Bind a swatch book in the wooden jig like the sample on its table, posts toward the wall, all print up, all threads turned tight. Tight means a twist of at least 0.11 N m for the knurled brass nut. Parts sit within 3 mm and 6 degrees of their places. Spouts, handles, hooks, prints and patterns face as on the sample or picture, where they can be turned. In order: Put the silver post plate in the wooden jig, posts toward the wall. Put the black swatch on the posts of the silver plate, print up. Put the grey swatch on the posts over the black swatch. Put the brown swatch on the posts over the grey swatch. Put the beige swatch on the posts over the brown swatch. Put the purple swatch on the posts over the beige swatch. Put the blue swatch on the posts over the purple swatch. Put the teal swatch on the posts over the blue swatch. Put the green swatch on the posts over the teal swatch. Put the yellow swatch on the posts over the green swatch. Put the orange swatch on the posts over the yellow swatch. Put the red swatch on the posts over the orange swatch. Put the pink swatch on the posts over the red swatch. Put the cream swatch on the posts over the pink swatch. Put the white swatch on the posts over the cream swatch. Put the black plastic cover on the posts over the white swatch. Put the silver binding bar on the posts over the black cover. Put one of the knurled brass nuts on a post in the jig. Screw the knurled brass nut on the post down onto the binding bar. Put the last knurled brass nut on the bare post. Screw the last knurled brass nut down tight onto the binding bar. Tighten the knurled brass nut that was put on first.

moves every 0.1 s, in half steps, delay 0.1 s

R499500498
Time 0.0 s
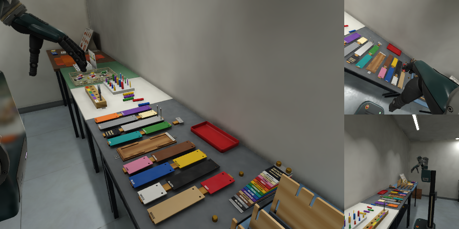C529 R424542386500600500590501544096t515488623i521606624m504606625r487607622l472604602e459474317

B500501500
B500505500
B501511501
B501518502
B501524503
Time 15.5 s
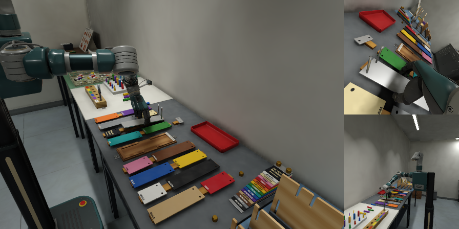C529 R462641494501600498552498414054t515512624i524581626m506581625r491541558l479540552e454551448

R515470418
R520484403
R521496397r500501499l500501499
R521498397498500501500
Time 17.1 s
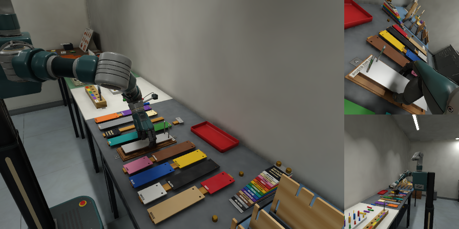C529 R472642447500600498552498414054t515512624i524581625m506581625r490542556l478542551e455548403

hold
hold
hold
R498500501502498496500
R497504499506498494500
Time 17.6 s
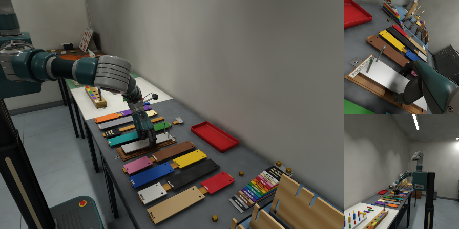C529 R472642447500600498551498414054t515512624i524581625m506581625r490542556l478542551e455550401

R496506501504498492500
R497506499
hold
R498502501
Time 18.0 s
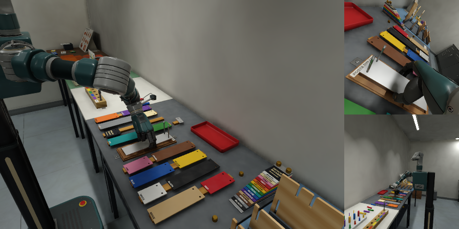C529 R473644446504600500552498415054t515512624i524581625m506581625r490542556l478542551e455550400

R497502502
hold
R497500499
R497500499
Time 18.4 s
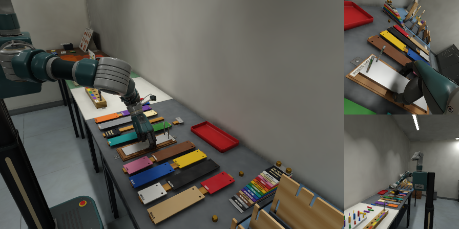C529 R472645447504600500553498415054t515512624i524581625m506581625r490542556l478542551e455551401

R497502499
hold
R498500501
R498502501
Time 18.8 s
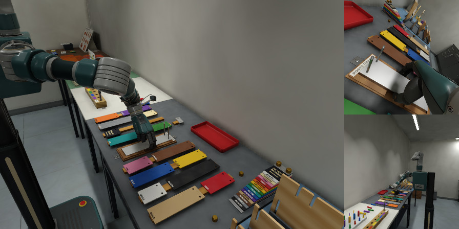C529 R472645447504600500553498415054t515512624i524581625m506581625r490542556l478542551e455551401

hold
R497498499
hold
hold
hold
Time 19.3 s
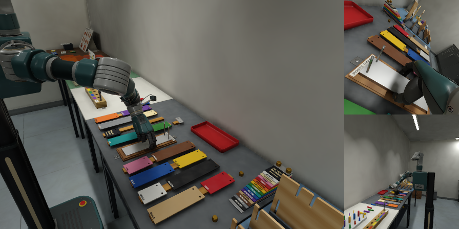C529 R473645446504600500553498415054t515512624i524581625m506581625r490542556l478542551e455551401

hold
hold
R498498501t499511499i500495500r500501499
R499496503
R498498504
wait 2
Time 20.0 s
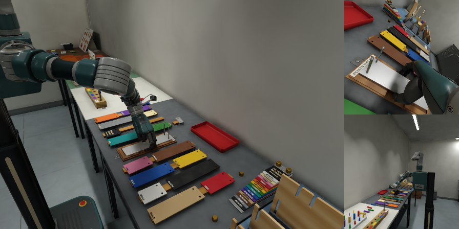C529 R473645447504600500553498415054t514512624i524581626m506581625r490543555l478542551e455551401

R497500499t501508499i500496499m500496499
Rt500503500i500499500m500499500
Rt500499500i500501500m500501500
Rt500499500i500502500
Rt500498500i500502500m500502500
Rt500498500i500503500m500503500
Rt500497500m500503500
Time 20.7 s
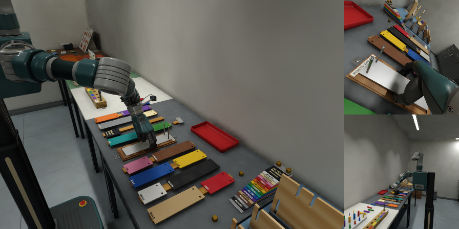C529 R473645447504600500553498415058t514510624i524583625m506583625r490543555l478542551e455551401

Rm500503500
hold
Rm500501500
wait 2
R497498502
R496498505
